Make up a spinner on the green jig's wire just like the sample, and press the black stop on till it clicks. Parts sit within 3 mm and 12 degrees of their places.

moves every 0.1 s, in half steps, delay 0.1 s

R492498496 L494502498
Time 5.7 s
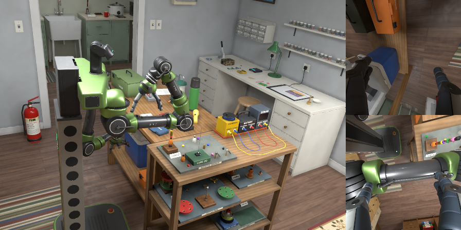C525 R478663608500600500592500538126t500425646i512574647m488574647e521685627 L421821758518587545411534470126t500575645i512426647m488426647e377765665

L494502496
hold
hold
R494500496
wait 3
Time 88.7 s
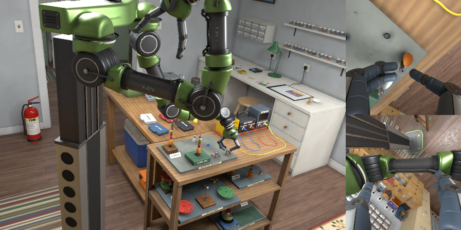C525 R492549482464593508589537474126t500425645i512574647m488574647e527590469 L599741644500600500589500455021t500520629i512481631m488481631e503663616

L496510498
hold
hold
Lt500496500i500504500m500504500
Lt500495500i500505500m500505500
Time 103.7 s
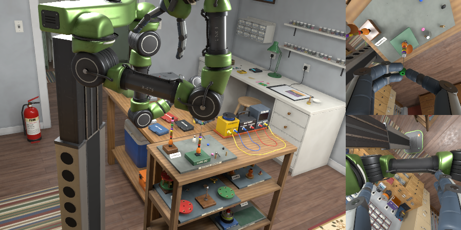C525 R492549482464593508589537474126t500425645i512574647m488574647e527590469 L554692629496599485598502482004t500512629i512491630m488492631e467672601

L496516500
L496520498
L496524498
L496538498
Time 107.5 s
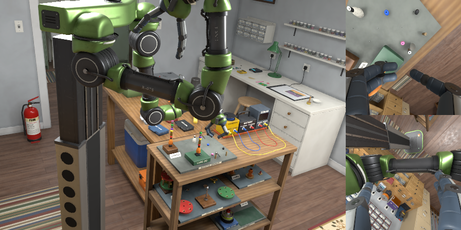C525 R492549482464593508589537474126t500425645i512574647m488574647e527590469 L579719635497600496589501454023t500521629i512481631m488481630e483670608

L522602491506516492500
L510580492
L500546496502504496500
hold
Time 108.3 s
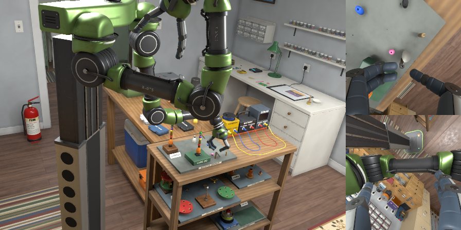C525 R492549482464593508589537474126t500425645i512574647m488574647e527590469 L582734634500600499585500447023t500521629i512481631m488481630e485670608

L496516498t500497499i500502500m500502500
L494530500502498500500t500499500i500501500m500500501
L494538500m500501500
L494538498
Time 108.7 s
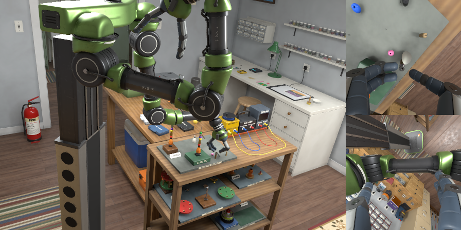C525 R492549482464593508589537474126t500425645i512574647m488574647e527590469 L582739634500600500585500448021t500519629i512482630m488481631e485670608

L498526498
hold
hold
hold
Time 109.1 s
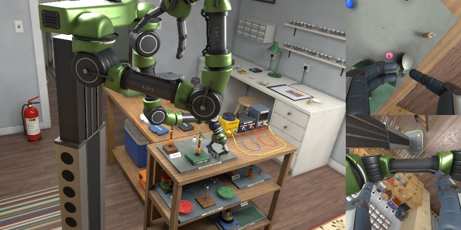C525 R492549482464593508589537474126t500425645i512574647m488574647e527590469 L582742634500600500585500448021t500519629i512482630m488482630e485670608

hold
Lt500495500i500505500m500505500
hold
Lt500495500i500505500m500505500
L496500498t500495500i500505500m500505500
Lt500495500i500505500m500505500
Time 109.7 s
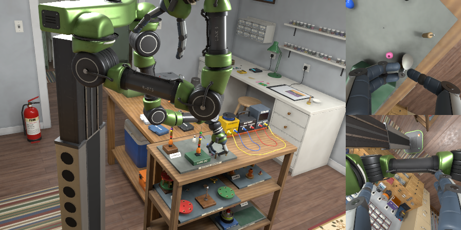C525 R492549482464593508589537474126t500425645i512574647m488574647e527590469 L582742634500600500585500448010t500514629i512487631m488487630e485670608

Lt500495500i500505500m500505500
Lt500495500i500505500m500505500
Lt500499499i500501499m500500499
Lt500498498i500501499m500501499
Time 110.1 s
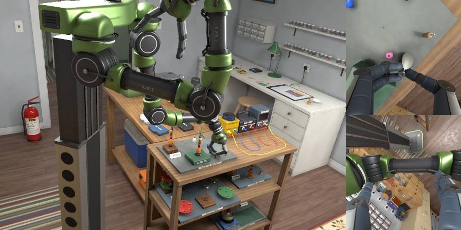C525 R492549482464593508589537474126t500425645i512574647m488574647e527590469 L582742634500600500585500448002t500510630i512491631m488491631e485670608

Li500501498
L496490500i500502499
L496470500
L494440500
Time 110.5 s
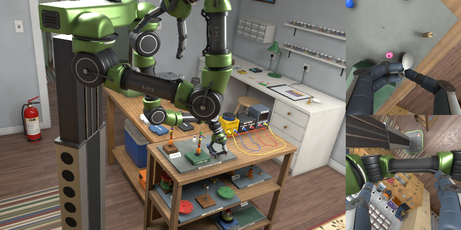C525 R492549482464593508589537474126t500425645i512574647m488574647e527590469 L582741634500600500585500448002t500510629i512491630m488491630e485670608

L488410502
L478392499
L468384499500502500500
L458382497t500498499i500503499m500502499
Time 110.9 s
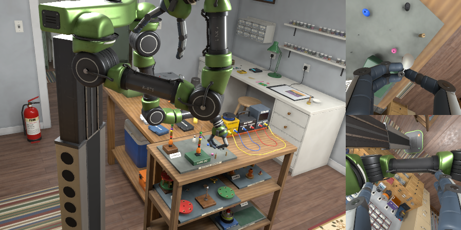C525 R492549482464593508589537474126t500425645i512574647m488574647e527590469 L580726634500600500585500448002t500510629i512491631m488491630e481671607

L450384495
L446384491t500497499
L444386491m500501500
L436394486
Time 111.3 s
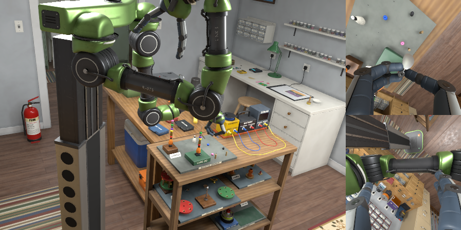C525 R492549482464593508589537474126t500425645i512574647m488574647e527590469 L572705633501600501585500447001t500510629i512491631m488492630e477671605

L424412480
L421444476
L427478476
L446500481
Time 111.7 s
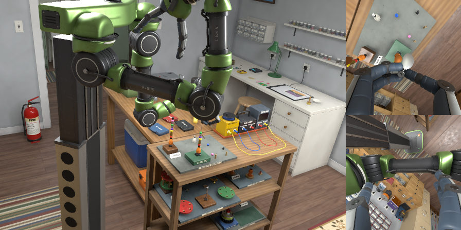C525 R492549482464593508589537474126t500425645i512574647m488574647e527590469 L560691630501600501585500447001t500509629i512491631m488492630e470672602

L470508489t500498499i500503498
L488506496t500499499
hold
hold
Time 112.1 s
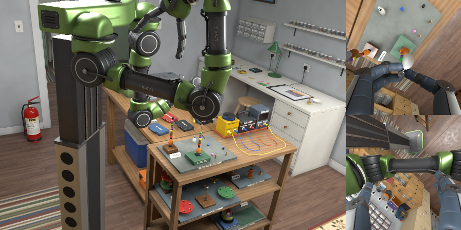C525 R492549482464593508589537474126t500425645i512574647m488574647e527590469 L555691629500600500585500447001t500510629i512491631m488492630e467672600

hold
L496504498506494496500
L494506498512490494500
L494510496512490494500
